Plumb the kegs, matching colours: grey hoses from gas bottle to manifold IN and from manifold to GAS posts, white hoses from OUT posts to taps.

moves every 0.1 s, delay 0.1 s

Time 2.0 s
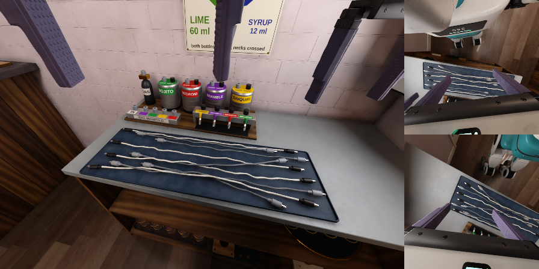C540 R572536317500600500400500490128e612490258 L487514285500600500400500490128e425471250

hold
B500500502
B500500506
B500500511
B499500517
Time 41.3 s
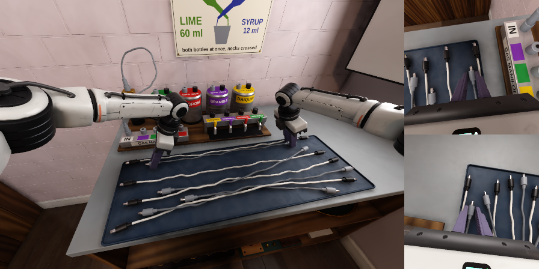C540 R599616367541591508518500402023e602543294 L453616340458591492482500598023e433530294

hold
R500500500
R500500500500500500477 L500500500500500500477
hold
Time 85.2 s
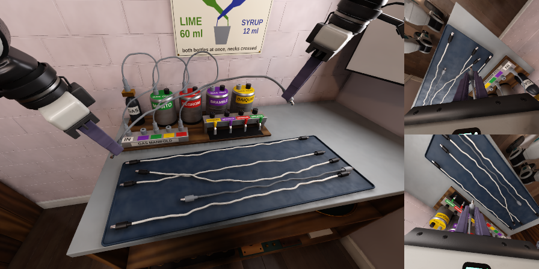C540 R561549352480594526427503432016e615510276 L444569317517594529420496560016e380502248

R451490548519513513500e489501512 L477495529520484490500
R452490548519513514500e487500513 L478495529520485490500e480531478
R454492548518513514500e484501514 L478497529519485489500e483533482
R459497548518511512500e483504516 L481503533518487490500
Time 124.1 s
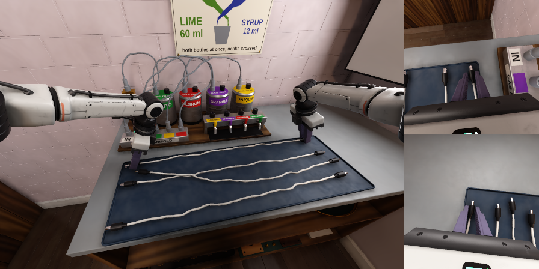C540 R619615374543590507515501401019e598535297 L435616339458590491479500598017e420527291

hold
hold
hold
R500502498500500500510
R500500497500500500505
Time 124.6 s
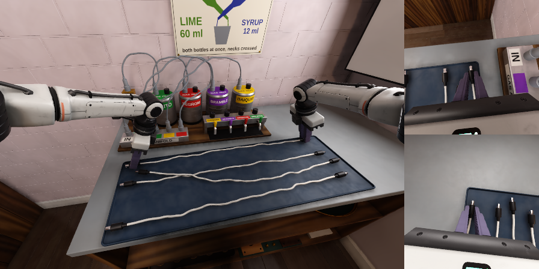C540 R619615374543590507515500401016e597535297 L435616339458590491479500598016e420527291

R501501496
R501501497
R501502498
R500502499
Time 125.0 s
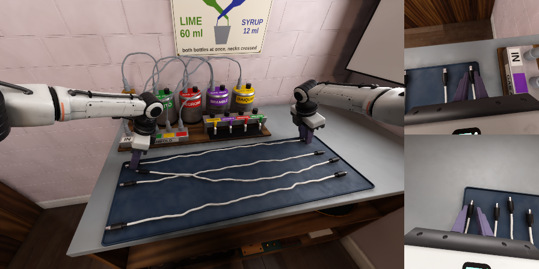C540 R619615372543590507515500401026e599535296 L434615339458590491479500598016e420526291

hold
hold
R500500500500500500479
hold
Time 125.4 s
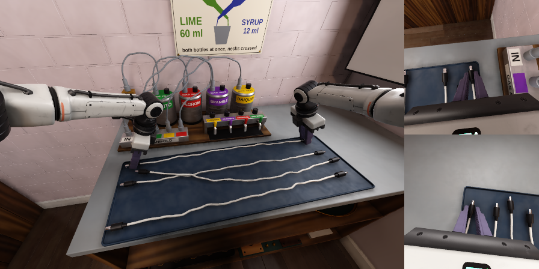C540 R619615372543590507515500401017e599535296 L434615339458590491479500598016e420526291

hold
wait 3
R499495500 L501495500
R497489500500500501500 L503489500
R494480498501503502500 L507481500501498498500
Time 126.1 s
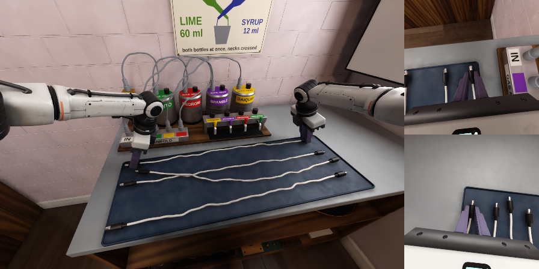C540 R618614372543590507515500401016e600534295 L435614339458590491479500598016e420526290

R492473496501506504500 L511475499502496496500
R488464496501510508500e501482497 L515469497503494493500e493481493
R486458495502514511500e500480497 L519466496504492490500e490478491
R484454493503518513500e501481496 L522466495505490488500
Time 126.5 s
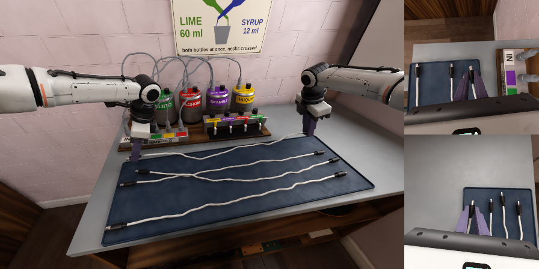C540 R613598371533594504501504400016e601526294 L441601338468594492470498595016e416518288

R484454493503520515500e501483495 L523467494506488487500
R483454493503521516500 L524467493507487486500
R483454494503521515500 L524467493507488486500
R483454494503521515500 L524467494507488486500
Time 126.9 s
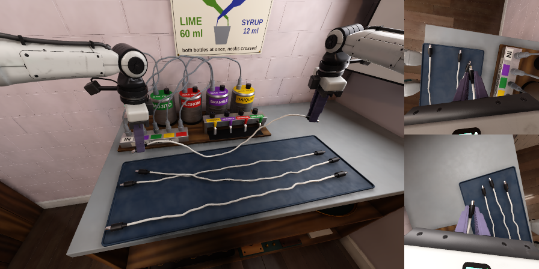C540 R607580368514599502472506404016e601521292 L450588336486599497455496589016e410512283

R482455496504520515500 L524468496507488486500
R481459500506520515500 L525471500508488485500e486489486
R478465505508519515500 L526475505509489486500
R474473511511518514500e515491485 L528481511511489487500
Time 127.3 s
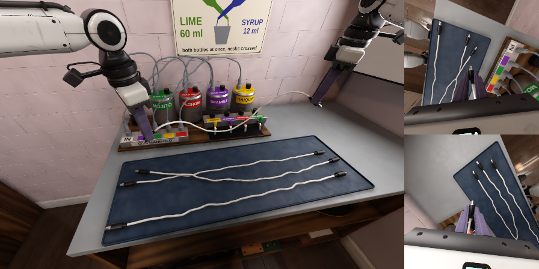C540 R599561367493599509443504418016e603515289 L461574335507599509439498579016e403507277

R472480516513518512500 L530487517513489487500
R470484519515518512500 L531489521515490487500
R469485522516518512500 L531491523515490488500
R470485522517518511500 L531491523515490488500e502496499
